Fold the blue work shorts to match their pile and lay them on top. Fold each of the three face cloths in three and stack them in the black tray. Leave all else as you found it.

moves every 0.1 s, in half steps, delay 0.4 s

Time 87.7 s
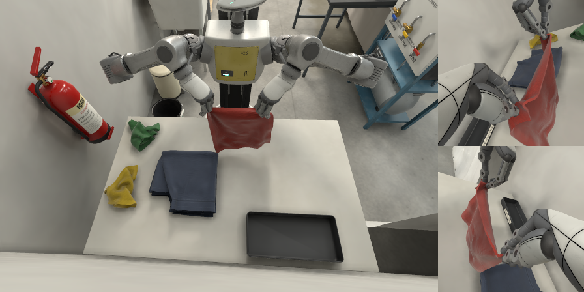C561 R484651374503600497572495431000t518548635i526559637m506545631r489551631e391642423 L539652371496600496573505568000t518450634i525432634m507437637r489440632e637642407

R499498502t506545473 Lt506460475
R497498501t506545473 Lt506460475
Rt506545473 Lt506460475
Rt506545473 Lt506460475
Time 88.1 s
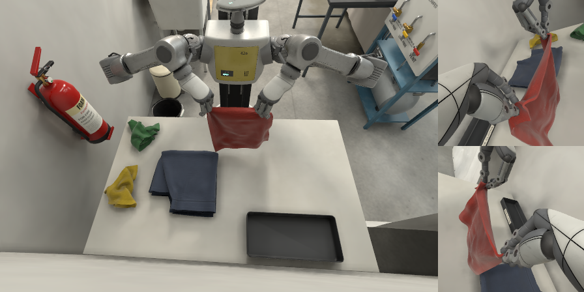C561 R484651374503600496573495431000t518548635i526559637m506545631r489551631e391642423 L539652371496600496573505568000t518450634i525432634m507437637r489440632e637642407

Rt506545473 Lt506460475
Rt506545473 Lt506460475
Rt506545473 Lt506460475 B501504500
Rt506545473 Lt506460475 B504516501
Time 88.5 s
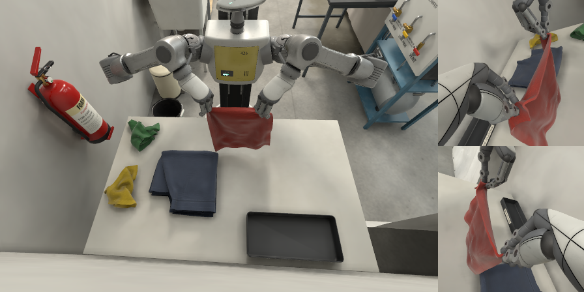C561 R484651374503600496573495431000t518548635i526559637m506545631r489551631e391642423 L539652371496600496573505568000t518450634i525432634m507437637r489440632e637641406

Rt506545473 Lt506460475 B509531502
Rt506545473 Lt506460475 B513544503
R515500499t506545473 Lt506460475 B514550504
Rt506545473 Lt506460475 B513548504
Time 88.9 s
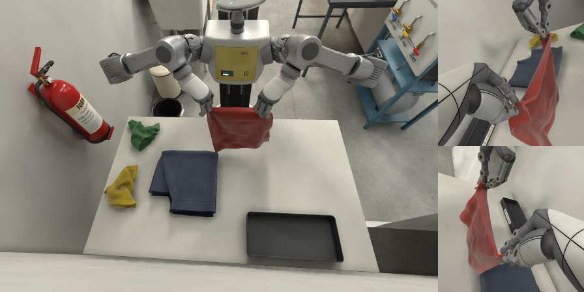C561 R485651373504600496573495431000t518548635i526559637m506545631r489551631e393642422 L540651370497600496573505568000t518450634i525432634m507437637r489440632e639642406

Rt506545473 Lt506460475 B511537503
Rt506545473 Lt506460475 B506521502
Rt506545473 L486496506t506460475
Rt506545473 Lt506460475
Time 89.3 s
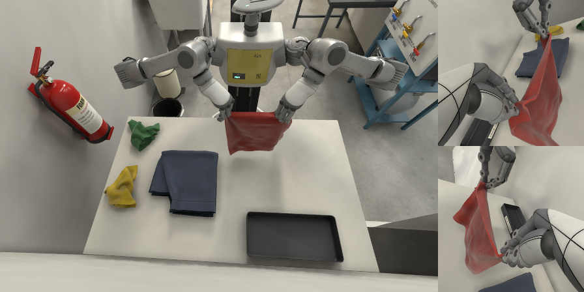C561 R507652365503600497573496432000t518548635i526559637m506545631r489551631e412642414 L562652363496600497572505569000t518450634i525432634m507437637r489440632e659642400

Rt506545473 Lt506460475
Rt506545473 Lt506460475
R507498498500500500500t506545473 Lt506460475
R504498501t506545473 Lt506460475
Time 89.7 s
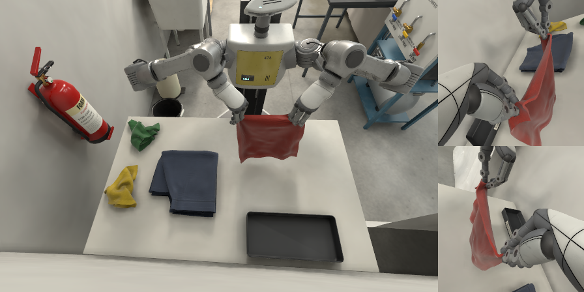C561 R511651364504600496573495432000t518548635i526559637m506545631r489551631e417642413 L566651362496600496572505569000t518450634i525432634m507437637r489440632e664641398

R499498504t506545473 Lt506460475
Rt506545473 Lt506460475
Rt506545473 Lt506460475
Rt506545473 Lt506460475
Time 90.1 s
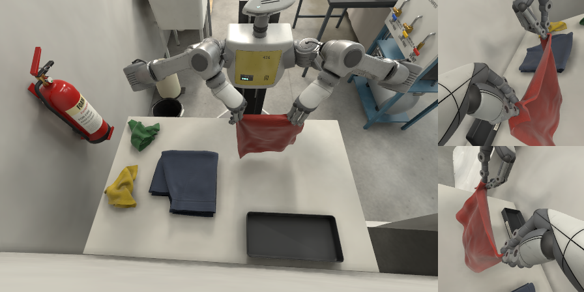C561 R511651364504600497574495432000t518548635i526559637m506545631r489551631e417642412 L566652361496600496572505569000t518450634i525432634m507437637r489440632e664642399

Rt506545473 Lt506460475
R510500507t506545473 L510504507t506460475
R523502514501502503500t506545473 L524510512501502498500t506460475
R538506519503504503500t506545473 L539516517503502497500t506460475
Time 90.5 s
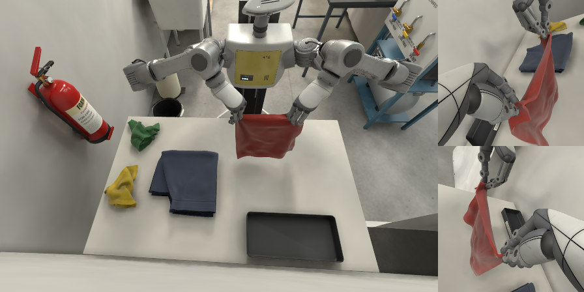C561 R511651364504600496573495432000t518548635i526559637m506545631r489551631e417642412 L566652362496600496572505569000t518450634i525432634m507437637r489440632e664642399

R548510520503506503500t506545473 L547522517503502497500t506460475
R547516517503506503500t506545473 L548528515503502497500t506460475
R543518516503504503500t506545473 L545532510503502497500t506460475
R530522510501502503500t506545473 L532534506503502497500t506460475
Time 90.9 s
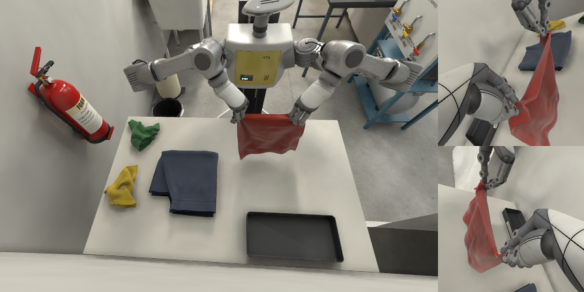C561 R515652366503600498573497431000t518548635i526559637m506545631r489551631e420641410 L570654363497600497573504568000t518450634i525432634m507437637r489440632e668643402

R518524504502502501500t506545473 L518536504t506460475
R506530496t506545473 L506536496t506460475
R499536485500500500500t506545473 L500538485501500498500t506460475
R495540475t506545473 L497538476t506460475
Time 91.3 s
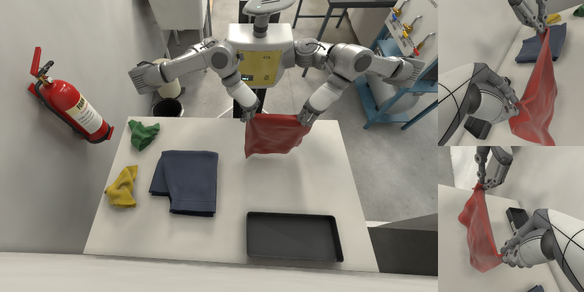C561 R524656369500600500570500429000t518548635i527559637m506545631r489551631e425640405 L579660365499600499574501568000t518450634i525432634m507437637r489440632e675646409

R495536469t506545473 L496534467t506460475
R497530463t506545473 L496528461t506460475
R497522457t506545473 L497520457t506460475
R495516450t506545473 L496516453t506460475
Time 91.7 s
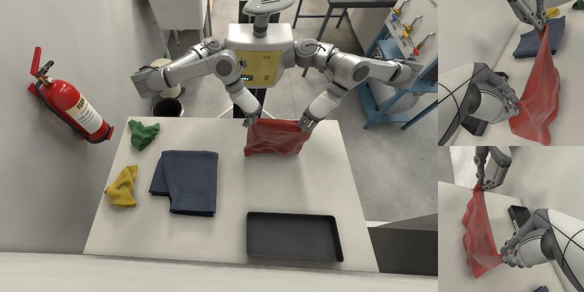C561 R524663366500600500570500429000t518548635i527559637m506545631r489551631e426645403 L580668362500600500574500567000t518450634i525432634m507437637r489440632e676650409

R494514446t506545473 L496514446t506460475
R495514444t506545473 L495514444t506460475
R497516444t506545473 L495516444t506460475
R496518446t506545473 L496518448t506460475
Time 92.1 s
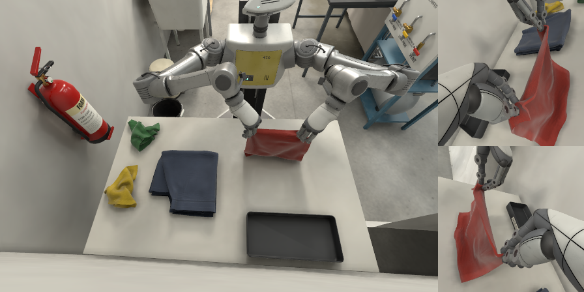C561 R524669357500600500570500429000t518548635i527559637m506545631r489551631e427649401 L579673353500600500574500567000t518450634i525432634m507437637r489440632e673654405

R495522450t506545473 L497520451t506460475
R494524452t506545473 L497524451t506460475
R494526452t506545473 L494526452t506460475
R497528451t506545473 L496528453t506460475
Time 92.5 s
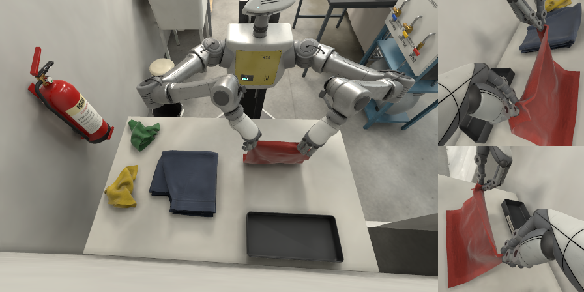C561 R523672345500600501570501429000t518548635i527559637m506545631r489551631e430653398 L579677341500600501574500567000t518450634i525432634m507437637r489440632e669658400

R496530453t506545473 L496530455t506460475
R496532455t506545473 L496530453t506460475
R495532456t506545473 L496532455t506460475
R495532456t506545473e516516490 L497534457t506460475e481516481
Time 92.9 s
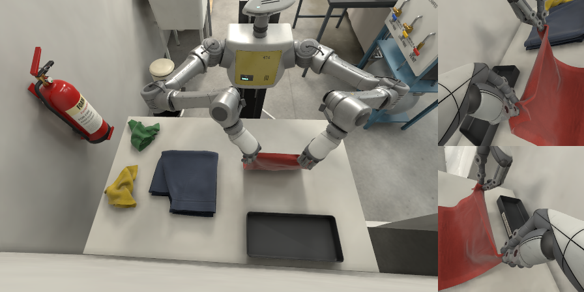C561 R522678334500600500570500429000t518548635i527559637m506545631r489551631e433657396 L578683331500600501574499567000t518450634i525432634m507437637r489440632e665662395

R496532459t506545473 L496534459t506460475
R496534459t506545473 L496532459497500501500t506460475
R496536461t506545473 L496536461t506460475
R496538461497500497500t506545473 L498538461497500501500t506460475
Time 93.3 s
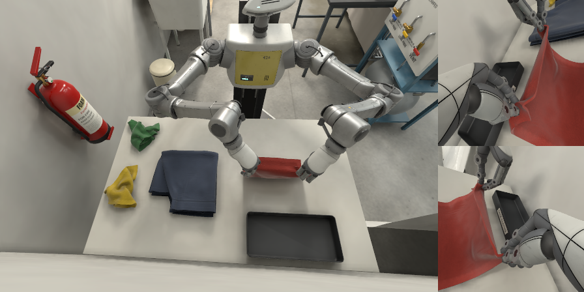C561 R522685324500600501570500429000t518548635i527559637m506545631r489551631e437660393 L577690321500600501574499567000t518450634i525432634m507437637r489440632e660665392

R496538461t506545473 L498538461497500501500t506460475
R497540463495500496500t506545473 L497538463497500503500t506460475
R496542465t506545473 L496540465497500503500t506460475
R496542467496502499500t506545473 L498542466495500503500t506460475
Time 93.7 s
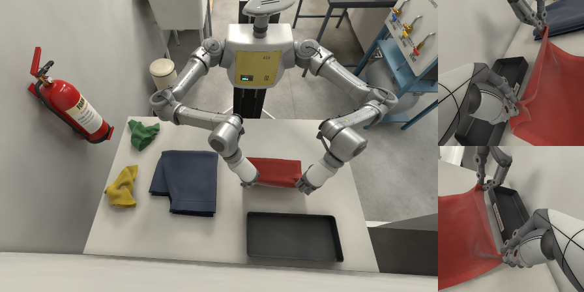C561 R521693316500600500570500429000t518548635i527559637m506545631r489551631e440664391 L577698312499600500574500567000t518450634i525432634m507437637r489440632e656669389

R497538470496502499500t506545473 L499538470495500503500t506460475
R497530476497500497500t506545473 L499530477t506460475
R499524483497500497500t506545473 L497524484497500501500t506460475
R497512491t506545473 L499514491t506460475
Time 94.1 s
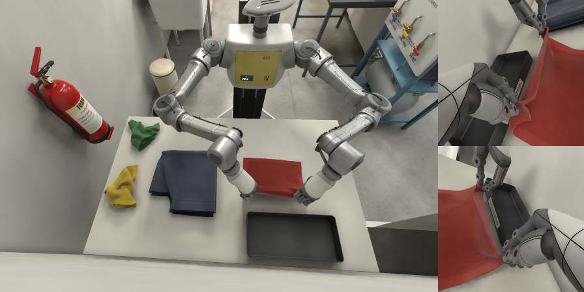C561 R521701308502600498570497429000t518548635i527559637m506545631r489551631e443670390 L576706304497600498574503567000t518450634i525432634m507437637r489440632e653674387

Rt506545473 Lt506460475
Rt506545473 Lt506460475
Rt506545473 Lt506460475
Rt506545473 Lt506460475
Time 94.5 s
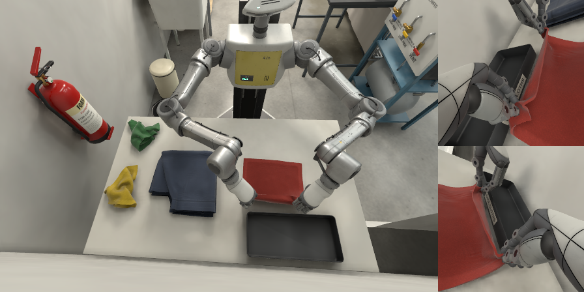C561 R520707303504600497570495429000t518548635i526559637m506545631r489551631e445673389 L576712300496600497574505567000t518450634i525432634m507437637r489440632e651678386

Rt506545473 Lt506460475
R501498504497500501500t506545473 L499498502498500499500t506460475
R501498511495502503500t506545473 L498498506494500500500t506460475
R501500517491502503500t506545473 L499498508490502499500t506460475
R501502523486504504500t506545473 L500498513486504498500t506460475
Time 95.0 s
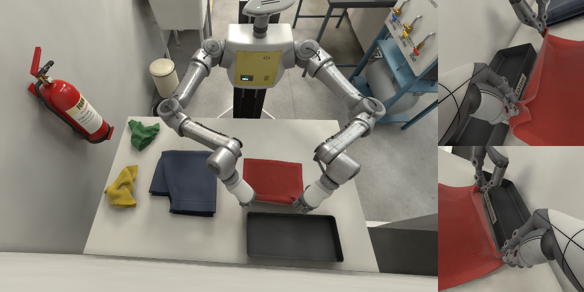C561 R520707303504600496570495429000t518548635i527559637m506545631r489551631e445673389 L576712300496600497574505567000t518450634i525432634m507437637r489440632e651678386

R502504528484504503500t506545473 L501500515482504496500t506460475
R504506533482504505500t506545473e474516517 L502504520480504496500t506460475
R504508535480502504500t506545473 L502506521480502498500t506460475
R505510537480502504500t506545473 L503508522479502500500t506460475
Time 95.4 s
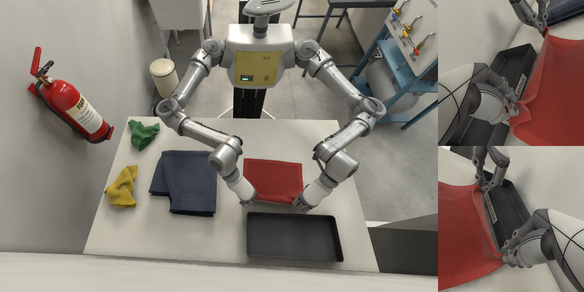C561 R521707305501600490569492428000t518548635i527559637m506545631r489551631e442675391 L576712301497600491575508566000t518450634i525432634m507437637r489440632e653679387

R503512537480502502500t506545473 L501510523479502500500t506460475
R503516537479502500500t506545473 L502510526479502500500t506460475
R504520535479502500500t506545473 L502512526479502500500t505460475
R502520534479502500500t506545473 L503514524480502502500t505460475
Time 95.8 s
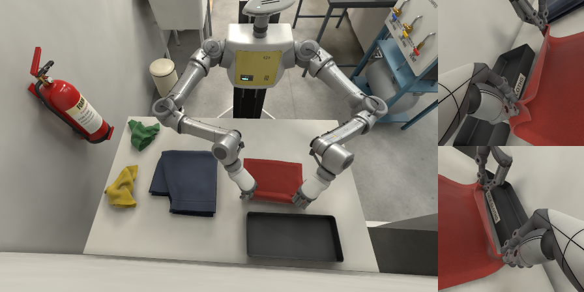C561 R521709311498597477568484428000t518548635i527559637m506545631r489551631e436679394 L577713304498597477576516563000t518450634i525432634m507437637r489440632e659683392

R502522532481500500500t506545473 L503516522480502502500t505460475
R503524530481500500500t506545473 L503516522480502502500t505461475
R504524527483500501500t506545473 L502516520481502500500t505461476
R505524525483500501500t506545473 L503514518483500501500t505461476
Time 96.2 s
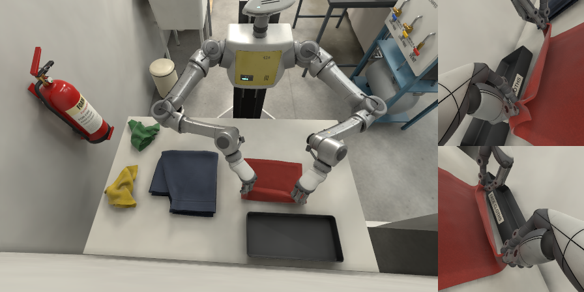C561 R522712318497593462566474430000t518548635i526559637m506545631r489551631e432688399 L577715308498593463577525559000t519450634i525432635m507436637r489440632e664690398

R504522520485500501500t506545473 L501512515485500501500t505461476e505530518
R503520516487500502500t506545473 L500512513489500501500t505461475
R501512511t506545473 L499508508492500499500t505461475
R500506506t506545473 Lt505461475
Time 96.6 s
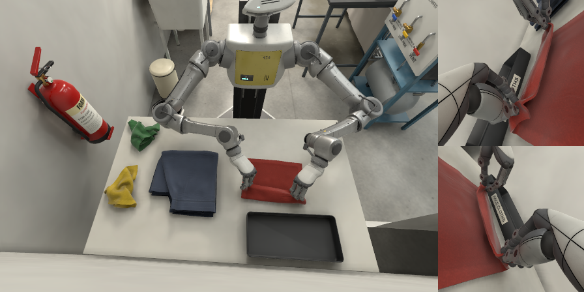C561 R523717322497587451567465434000t518548635i526559637m506545631r489551631e430698404 L578718311497587451577534555000t519449634i525431635m507436637r489440632e666698404

R499500504498500499500t506545473 Lt505461475
Rt506545473 Lt505461475
Rt506545473 Lt505461475
Rt506545474 Lt505461476
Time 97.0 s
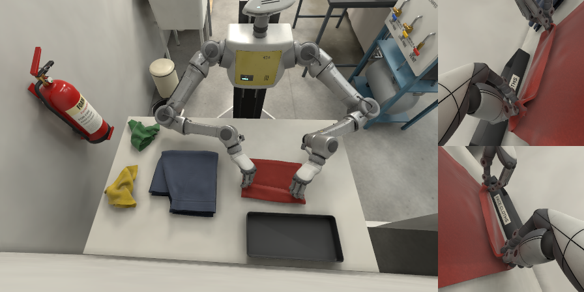C561 R523720324496584446567462436000t518548635i526559637m506545631r489551631e430703406 L578720312497584446576537553000t519449633i526431635m507436637r489440632e667702406

Rt504533482i494478490m500502499r500505501 Lt503472484i497517494m499513493r500497500
Rt499505496i497497497m501513503r500512501 Lt499498496i498506498m499501496r500491500
Rt497485499i498512498m501527505r500516500 Lt497520501i500497501m500492498r500490499
Rt497479500i498517499m501521504r500517499 Lt496523501i500495501m500489499r500490500
Rt496475500i499513498m500517502 Lt496522501i501493501
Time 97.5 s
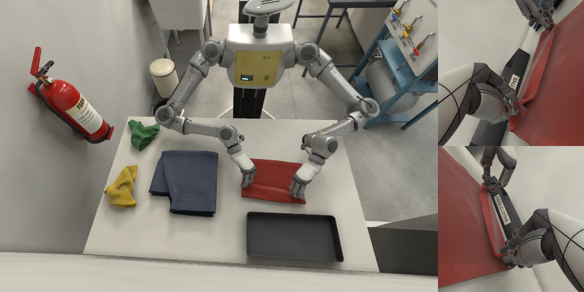C561 R524720324497584445567461436000t518548635i527560637m506545631r489553632e430703406 L578720312497584446576537553000t519449633i525431635m507436637r489439632e667702406

Rt498489500i499505499r500506500 Lt499509500i500497500
Rt500498500i500499500 Lt500501500m500499500
Ri500497500 Lm500501500
Ri500497500m500501500
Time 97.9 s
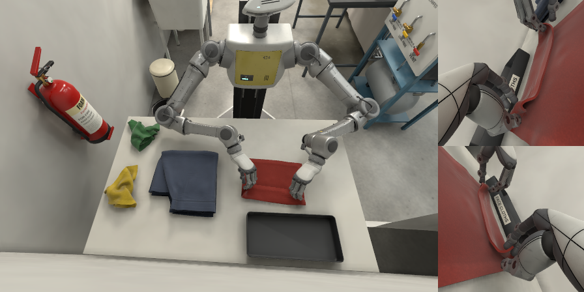C561 R523720324496584445567461436027t515530634i525575636m507570635r489572631e430703406 L578720312497584446577537553029t515472634i525427635m507427635r489427631e667702406

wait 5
R498494506502500501500 L501494504502500501500
R495488509504500499500 L502488507504500501500
R494480513509500499500 L505480512508498501500
R495476517511502497500m501501500 L507476517510498501500
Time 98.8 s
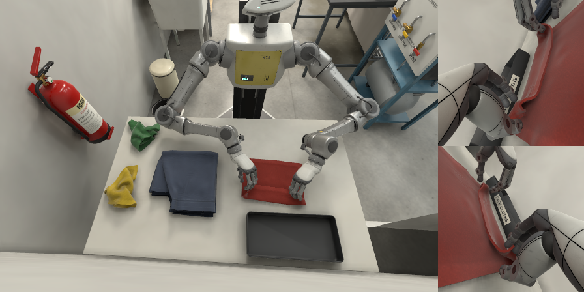C561 R523720324496584445567461436030t515527634i525574635m506573635r489574631e430703406 L578720312497584446577537553030t515473634i525426635m506427635r489426632e667702406

R496474520512504495500 L506472521512496502500
R497474522514506496500 L507472523515494500500
R499472523516510497500i500500501m500501501 L508470528516490501500
R505472525518514495500e508468482 L509470530520488504500
